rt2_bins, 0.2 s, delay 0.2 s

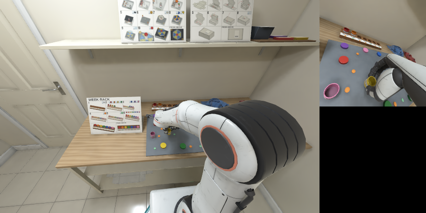R 541 35 78, 1 0 -100, 79 -62 1, 28, tips 21 41 176, 34 91 178, 9 91 177, -14 58 83, -30 58 75. Base. Camera 26 149 736, 77 -7 -63, -9 -100 0

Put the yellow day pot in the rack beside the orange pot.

0 164 126 130 128 129 139 230 128 128 128 128 128 128 128 128 128 128 128 128 128 128 128 128 128 128
